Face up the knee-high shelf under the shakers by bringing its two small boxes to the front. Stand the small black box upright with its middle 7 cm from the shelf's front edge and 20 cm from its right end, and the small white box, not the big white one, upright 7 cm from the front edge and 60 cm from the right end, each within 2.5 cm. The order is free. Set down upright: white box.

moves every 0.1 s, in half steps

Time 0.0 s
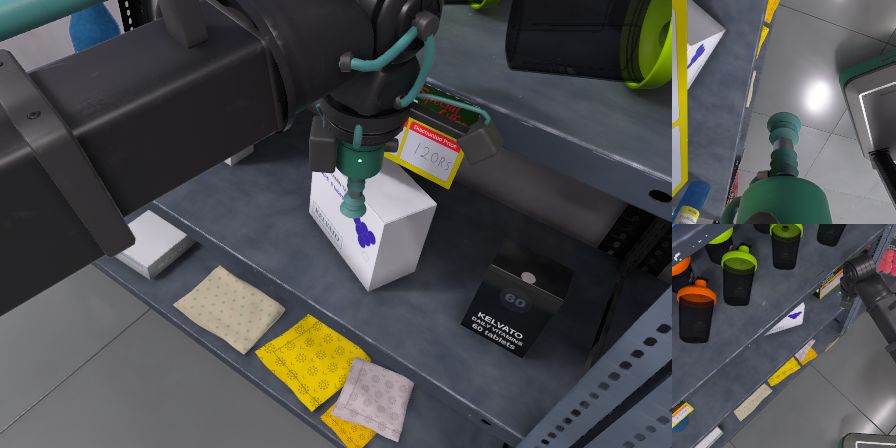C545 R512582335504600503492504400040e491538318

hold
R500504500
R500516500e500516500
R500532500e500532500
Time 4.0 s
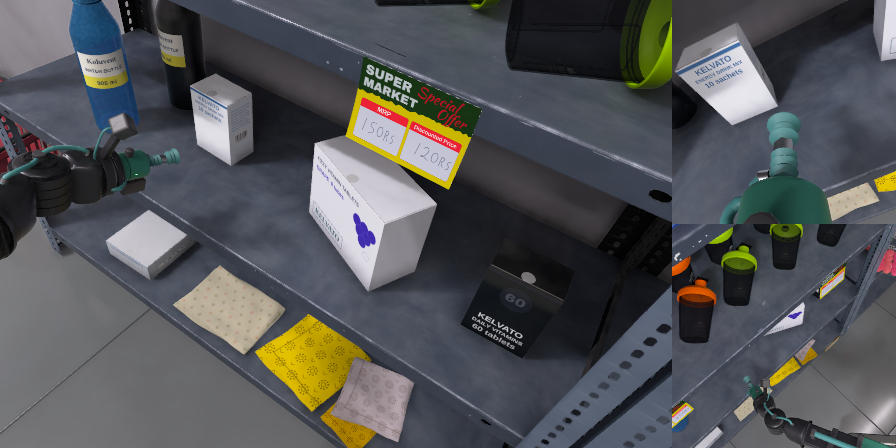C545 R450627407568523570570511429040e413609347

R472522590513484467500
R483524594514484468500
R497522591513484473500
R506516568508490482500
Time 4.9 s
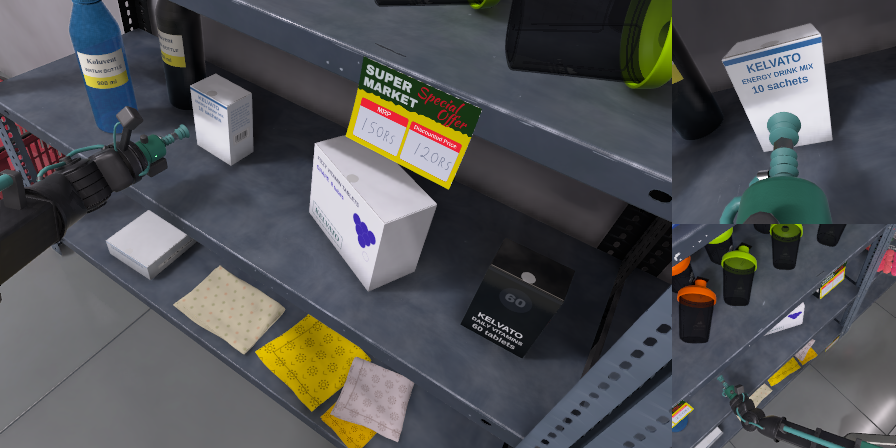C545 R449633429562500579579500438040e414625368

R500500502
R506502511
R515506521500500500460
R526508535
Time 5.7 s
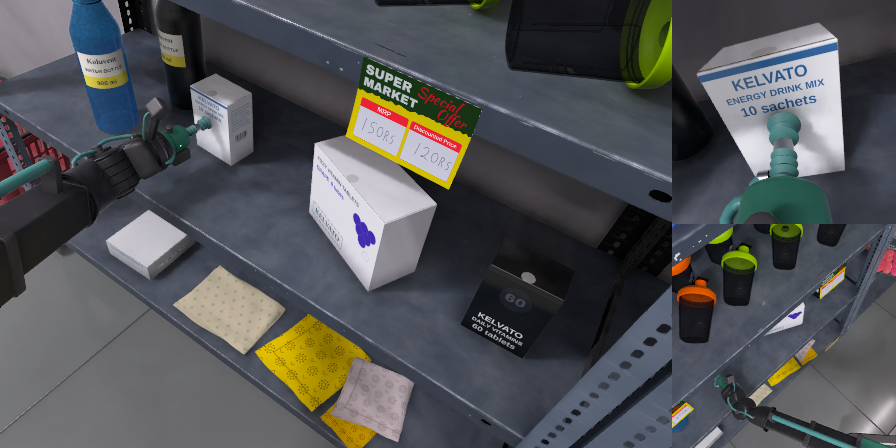C545 R456634440562500579579500438000e421627378

R512500516
R508500509
R503498504
R500492500
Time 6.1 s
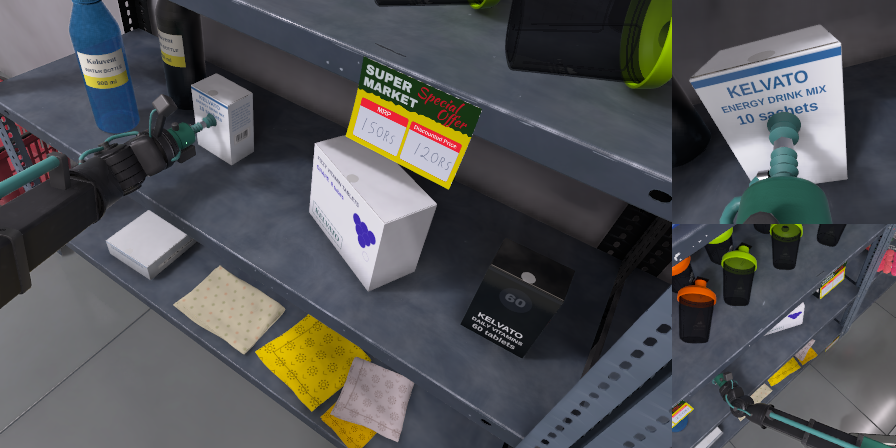C545 R458634441562500579579500438000e422627380

R498486498
R495478495
R494476491
R494482493
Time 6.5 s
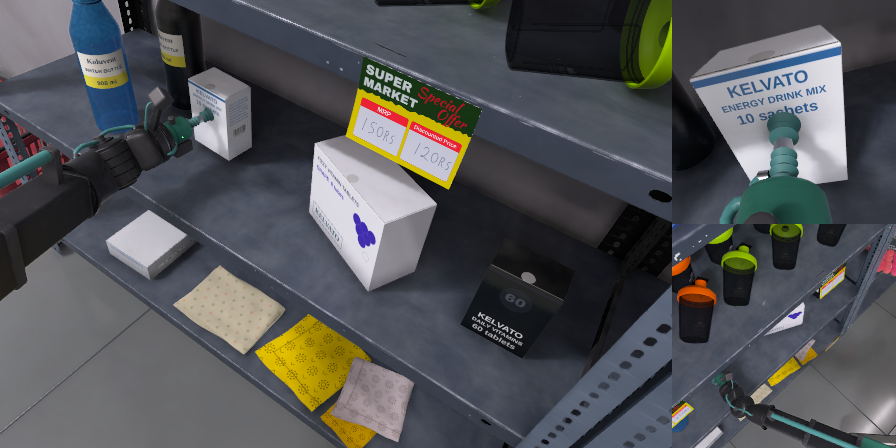C545 R457630440562500579579500438000e422624379

hold
hold
hold
R502500489
R505498476
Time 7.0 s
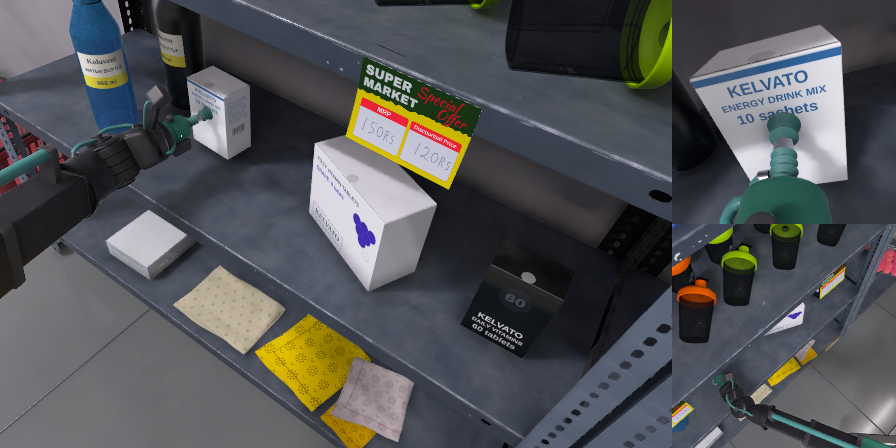C545 R457630439562500579579500438000e421624378

R509498455500498500500
R512498438
R512498422502496500500
R513498418502496500500
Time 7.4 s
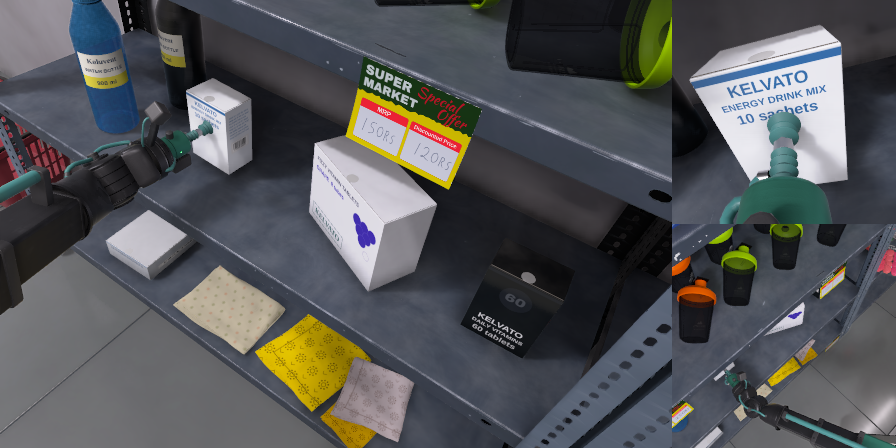C545 R459630427560500580580500440000e423623366

R515500415500496500500
R517500415500496500500
R514502419500496500500
R513508424
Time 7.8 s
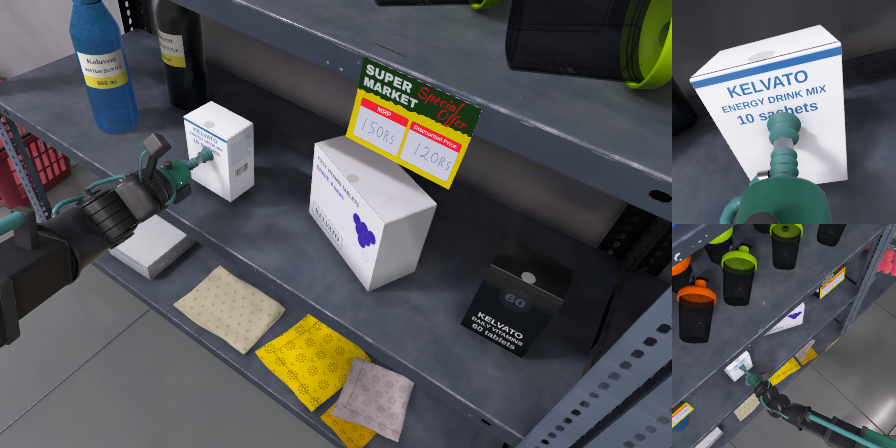C545 R462630410558500582582500442000e426623348

R509516445
R506522468
R503518487
R501510496
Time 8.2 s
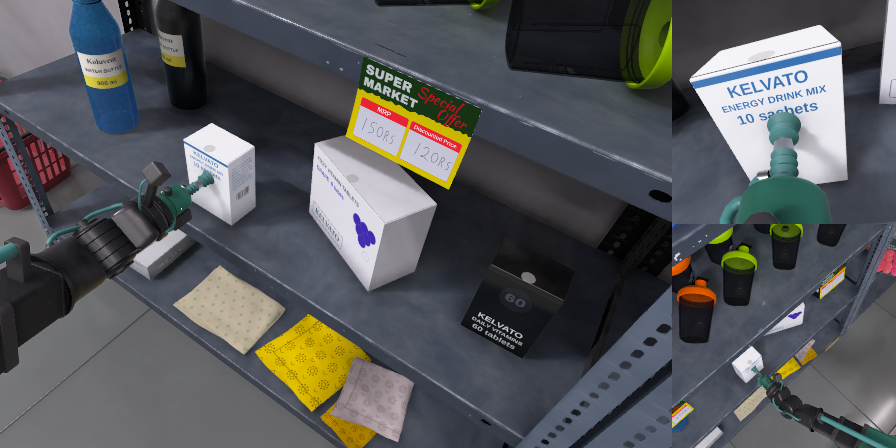C545 R463634402558500582582500442000e427625340

R500504500
R500502500500498500500
hold
hold
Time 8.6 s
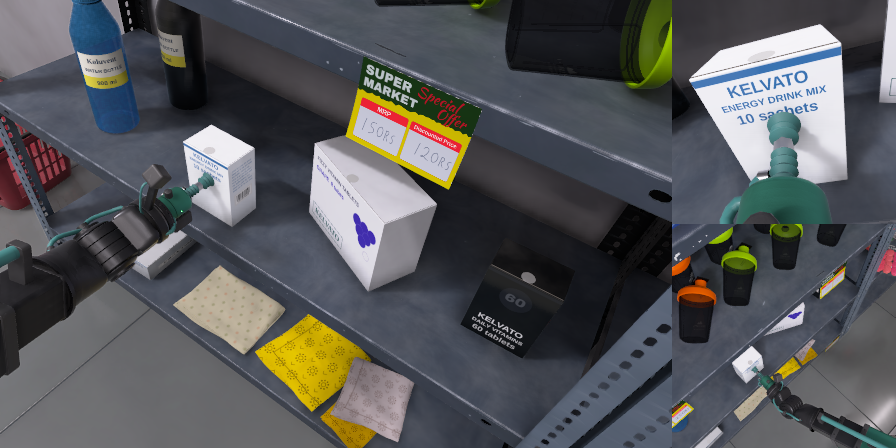C545 R463634401557500582582500443000e427626340

R500502500500500500530
hold
hold
hold
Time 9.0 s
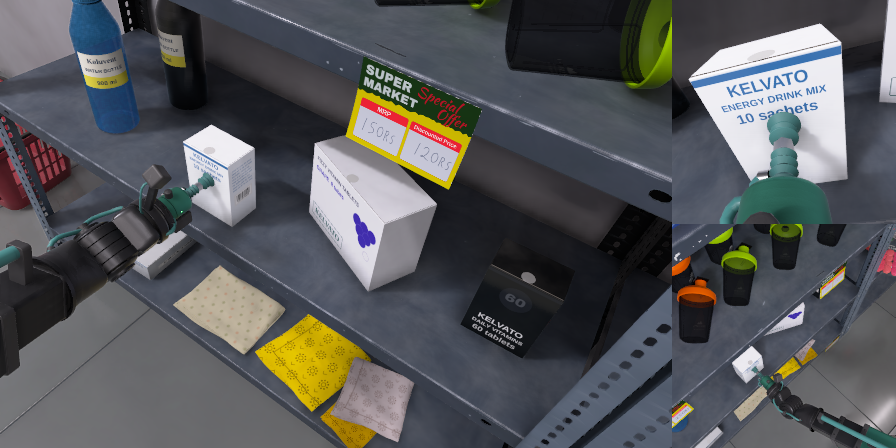C545 R463635401557500582582500443040e427626340

hold
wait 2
R498500498
R497500495
R493500487
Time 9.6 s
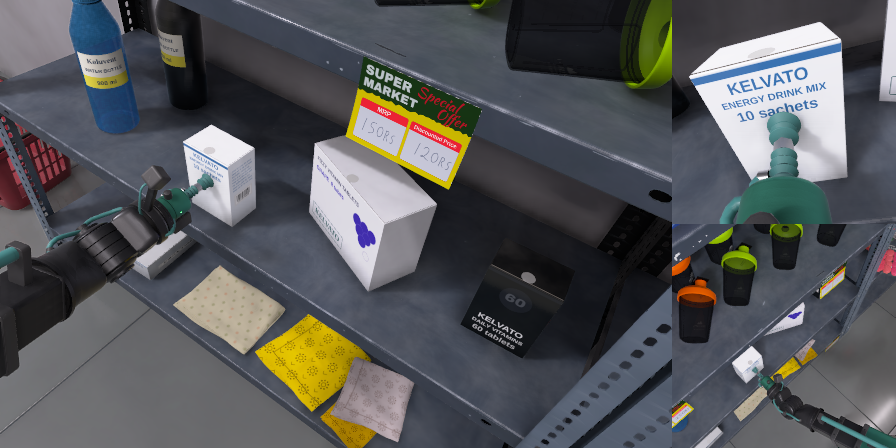C545 R463635401557500582582500443040e427626339

R491498477498500500500
R499498457493502504500
R514500438487504507500
R539500422481506508500
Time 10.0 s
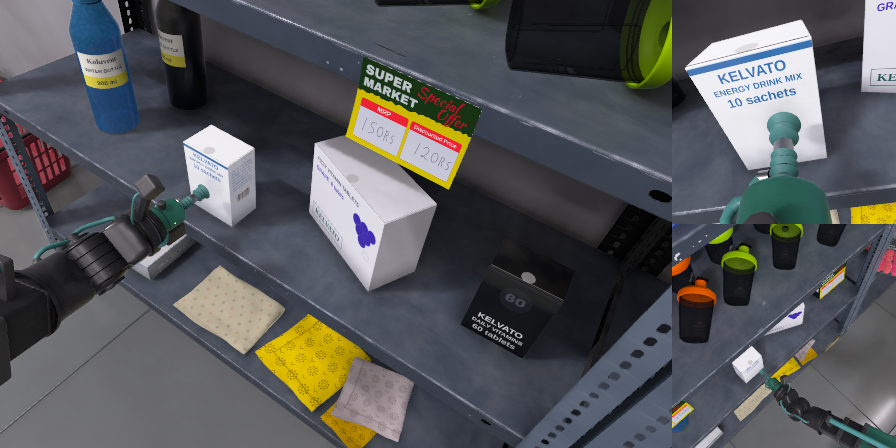C545 R463635393558505581581499442040e426624332

R563500419480508510500
R578500422482508512500
R581500430484506512500
R586500433486504511500
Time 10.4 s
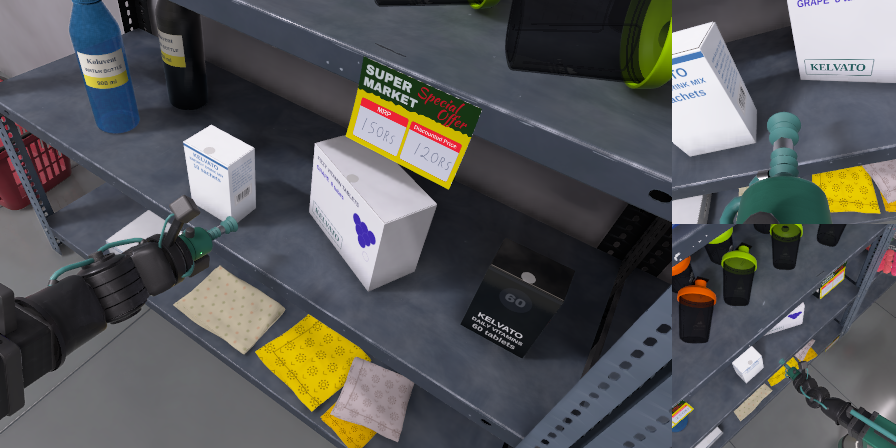C545 R477635377561520577579498438040e436617319

R590500434490502510500
R591500436492500510500
R593500438494498509500
R594500440498498509500
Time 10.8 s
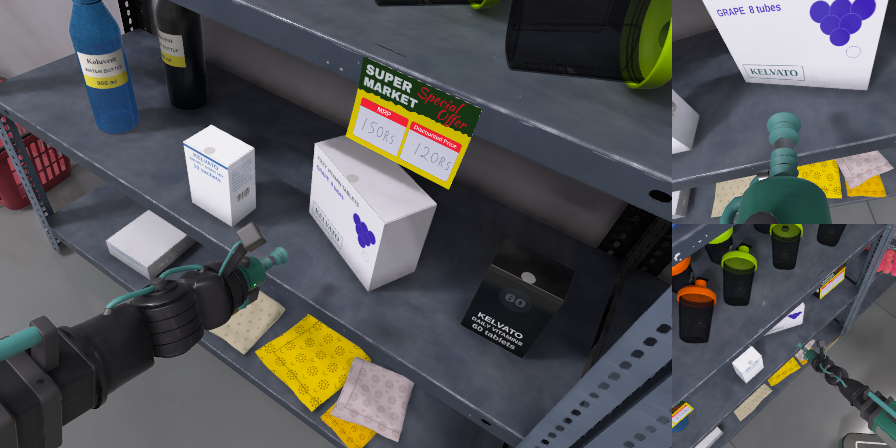C545 R496634363559530575579500439040e453613308

R592502442499496506500
R594502441503496504500
R592500444506494501500
R593500446510494498500
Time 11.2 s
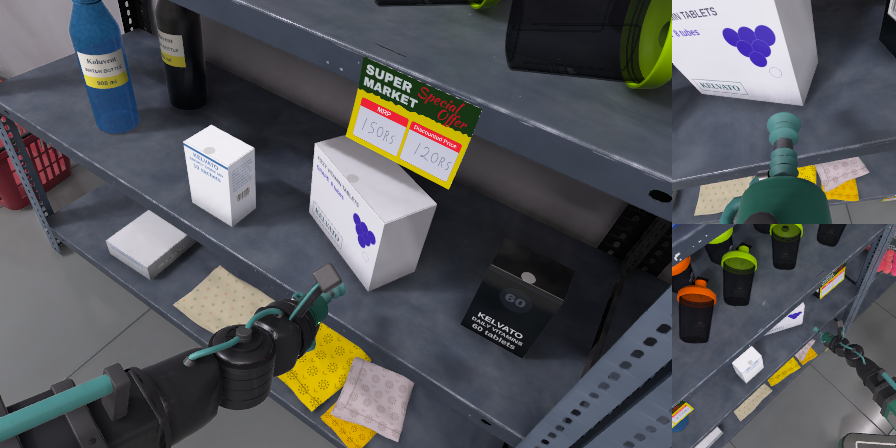C545 R516635351555530578581504442040e471613298

R597500447511496496500
R596500451514496491500
R598500453516496488500
R601500454516498487500
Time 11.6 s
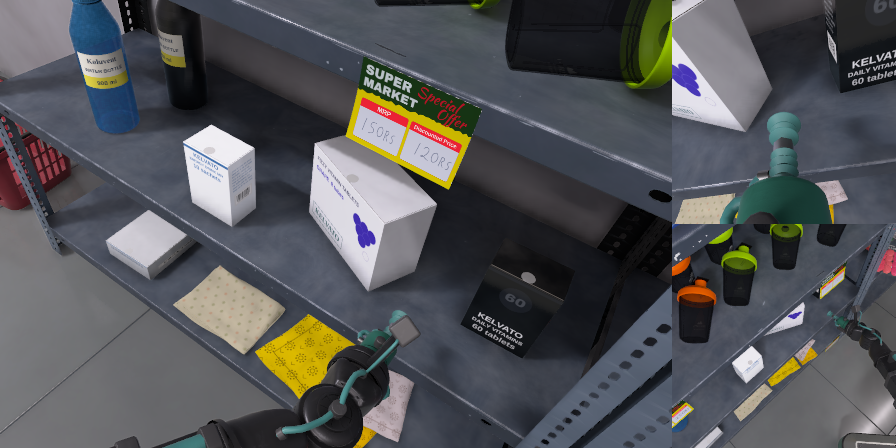C545 R536634340553519582583505445040e489618289

R601500456517500484500
R595500466517500482500
R589500475515500483500
R566500492510500490500
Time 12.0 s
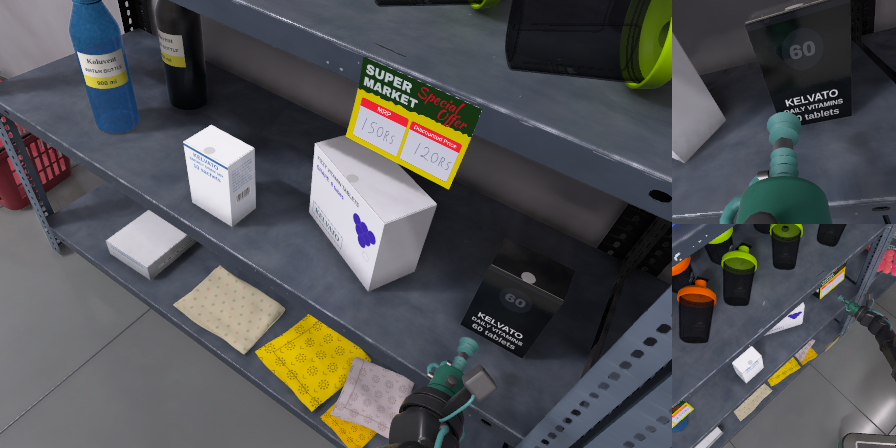C545 R557634332554503584584501446040e508626283

R540500504
R517498505
R504498501500502498500
R500500500
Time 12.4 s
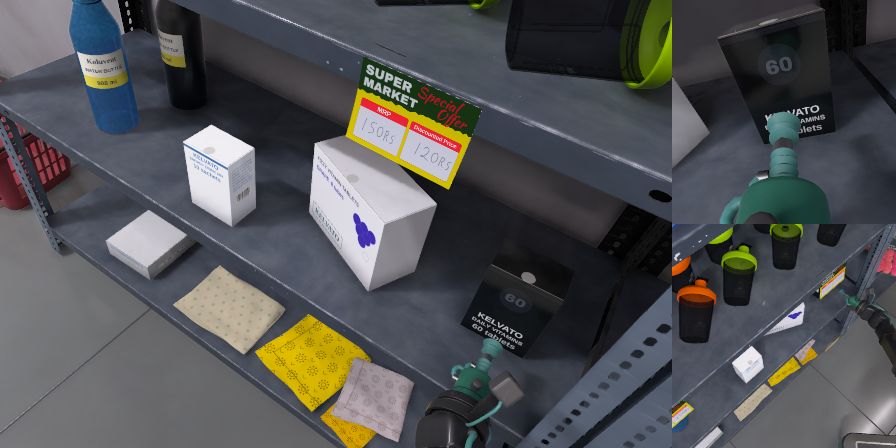C545 R562634333554500584584500446040e514627283

R500502500500500500500
R500500500
hold
R500500502
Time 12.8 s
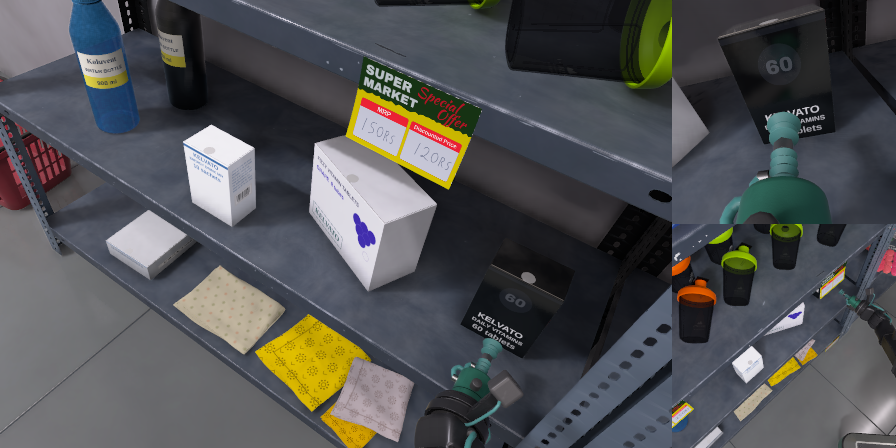C545 R562634333554500584584500446040e513627283

R509500512
R517502525500500500460
R529502539
R535500550
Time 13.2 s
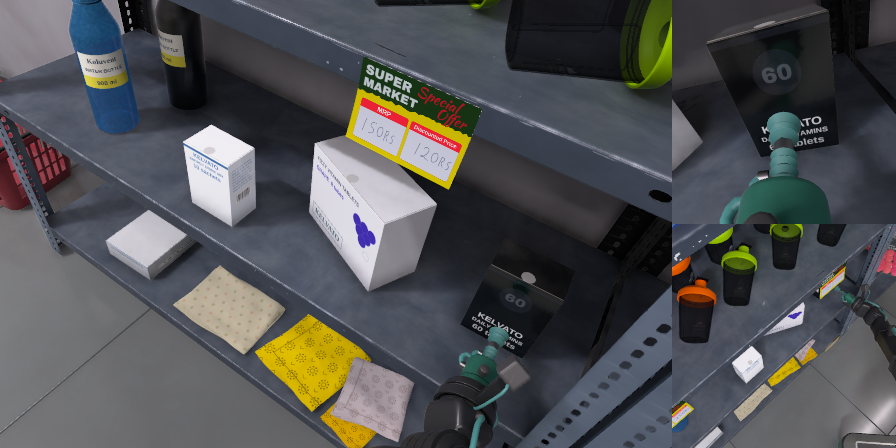C545 R566635339554500584584500446040e517627288

R533500548
R524500536
R515500523
R512500516
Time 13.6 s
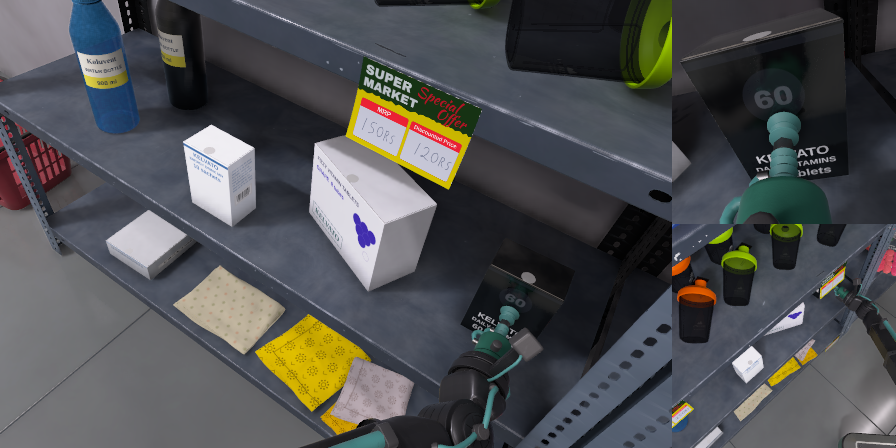C545 R571635346554500584584500446000e523628295

R506500511
R503500505
R500494500
R500486498
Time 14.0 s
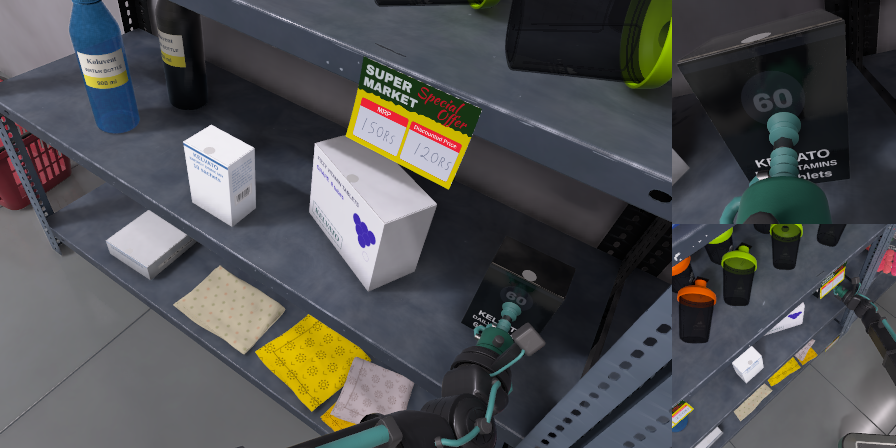C545 R572634347554500584584500446000e524627296

R496478493
R494476491
R496484493
hold
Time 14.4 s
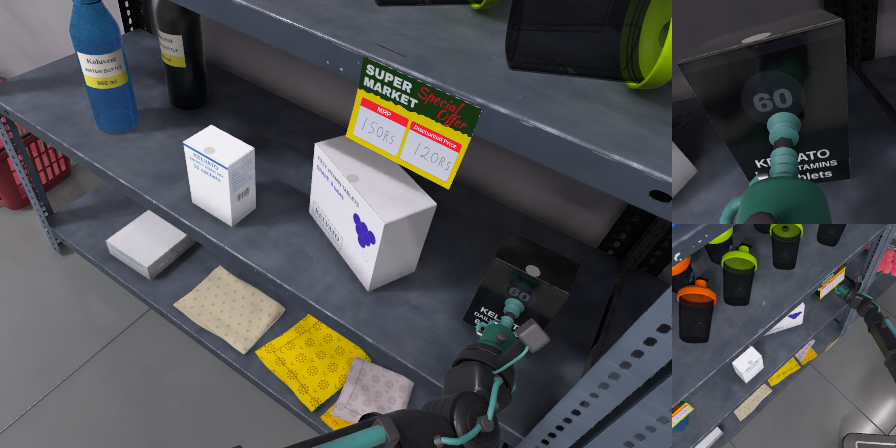C545 R571630346554500584584500446000e523624295

R500498500
hold
hold
hold
R487500499
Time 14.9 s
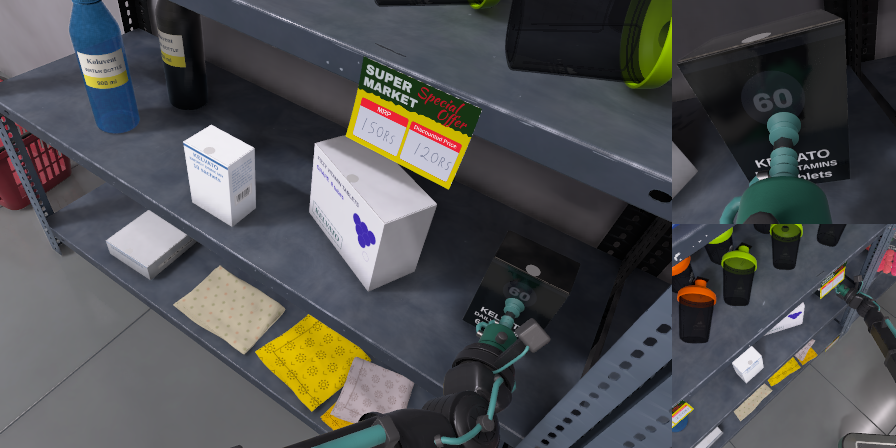C545 R571630346554500584584500446000e523624295

R471500498500502500500
R446500495
R427500493500504500500
R415500493
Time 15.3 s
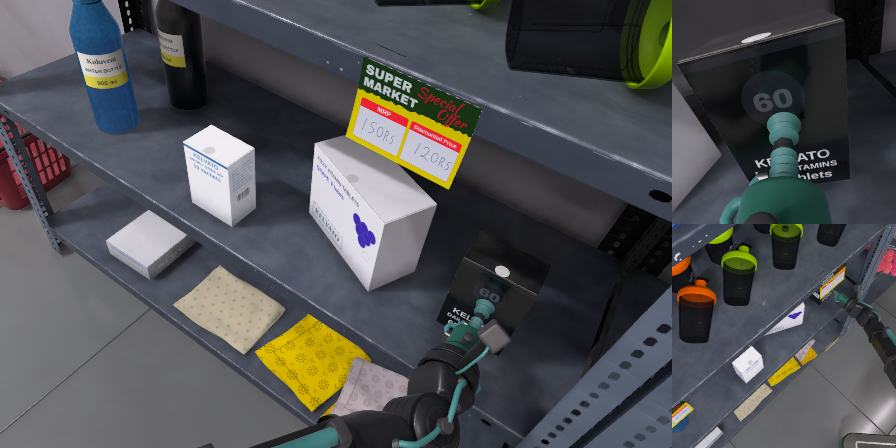C545 R558630345556500583583500444000e512623294

R413504494502502500500
R433514494502502500500
R456522495
R479522498
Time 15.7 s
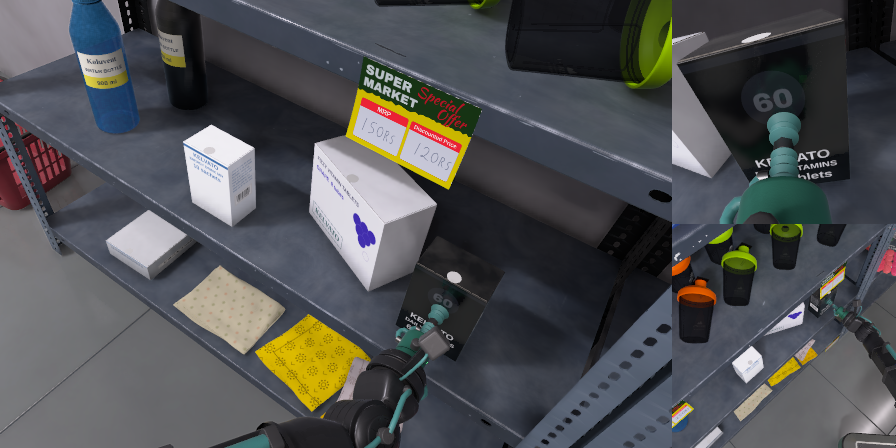C545 R546634344557500582582500443000e498625293

R494514501
R500506502
R500502500
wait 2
R500502500498500500530
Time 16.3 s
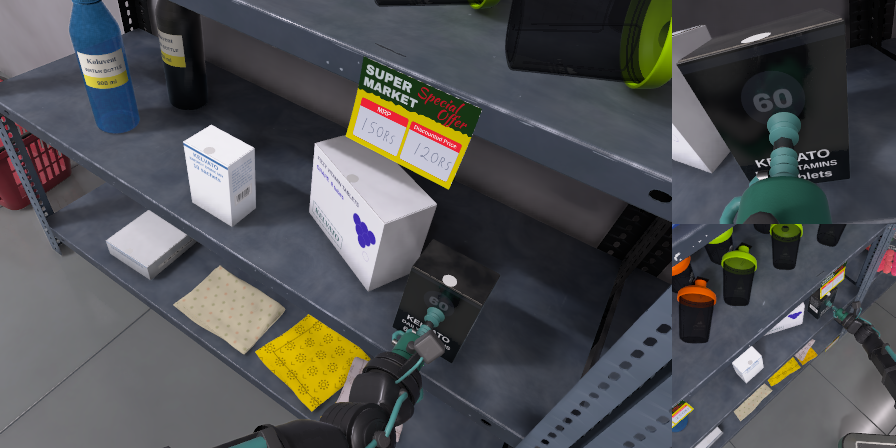C545 R545635344557499582582500443000e497627293

hold
hold
hold
hold
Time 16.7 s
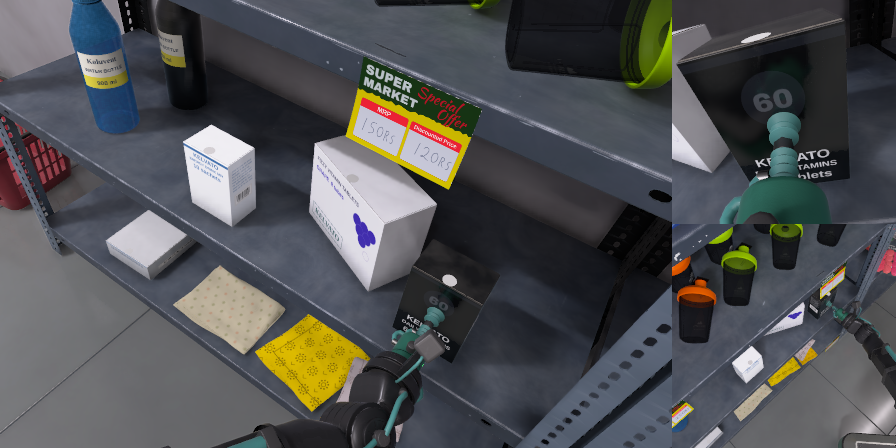C545 R545635344557500582582500443000e497627293

hold
hold
hold
hold
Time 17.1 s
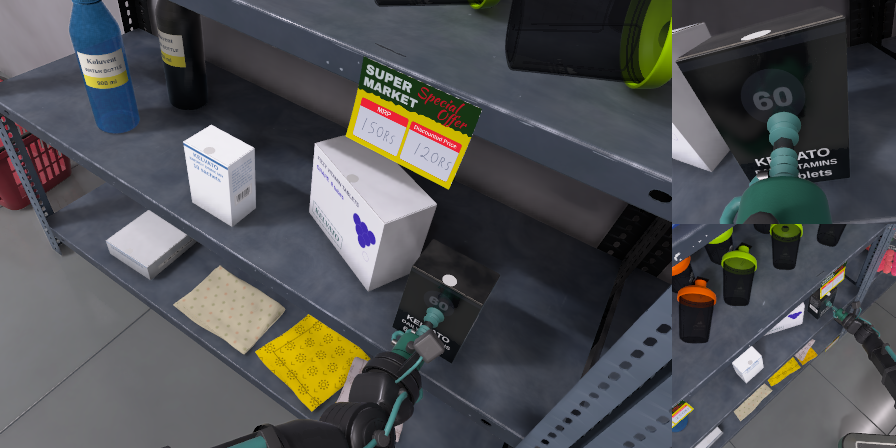C545 R545635344557500582582500443040e497627293

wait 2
R500500498
R496500493500502500500
R491500488498504502500
R483496475495508505500
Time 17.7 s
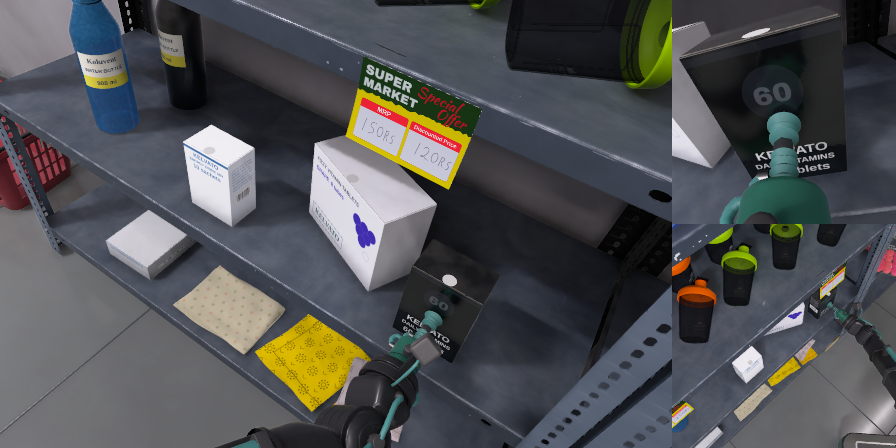C545 R545635342558501581581500442040e496626292

R471494457491516506500
R459490441487522507500
R453488430484524510500
R452484428486524509500
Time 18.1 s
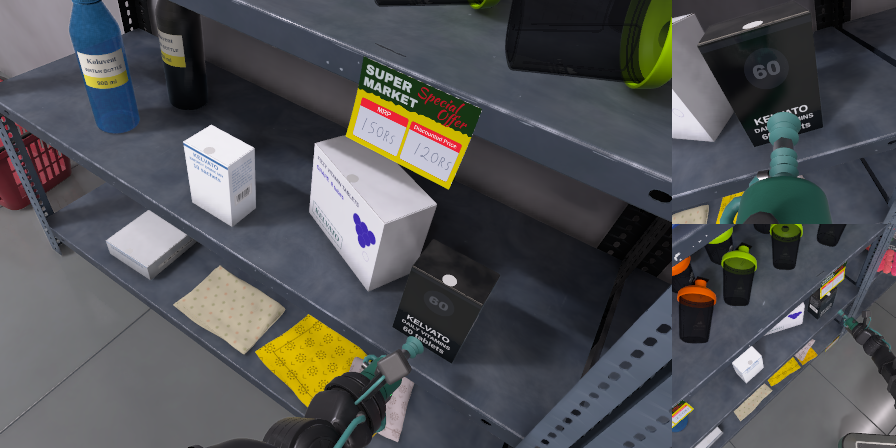C545 R535633329570512571571498430040e483620285

R455484434487524507500
R462488447489520506500
R474490465493514506500
R488494482
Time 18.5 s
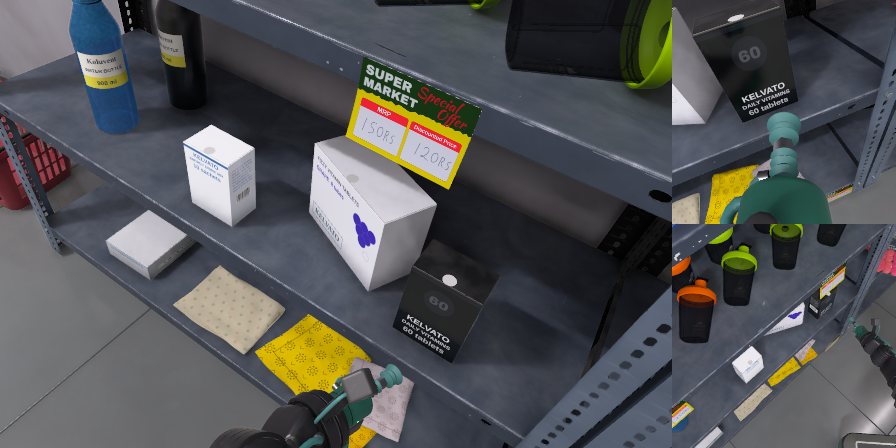C545 R528630319577520560562496422040e471614279

R497498495498502500500
hold
hold
R500498500
hold
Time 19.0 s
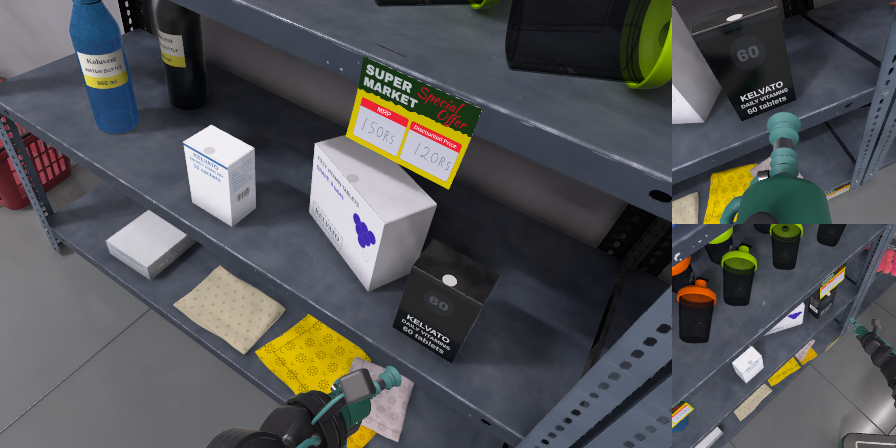C545 R528630319578520560562496421040e470613278

hold
hold
hold
hold
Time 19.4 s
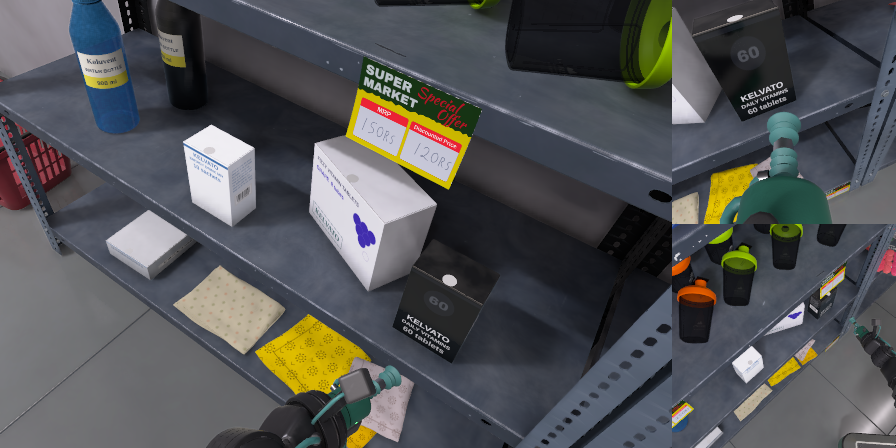C545 R528630319578520560562496421040e470613278

hold
hold
hold
